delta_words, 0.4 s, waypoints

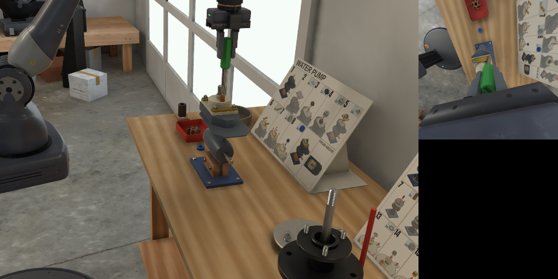R 62 355 1284, -1 100 -1, 92 1 39, 25. Base. Camera 700, 2 43 90, 100 -4 0

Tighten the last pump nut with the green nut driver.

R right 1 away 1 cw 51 close 25 B500500500
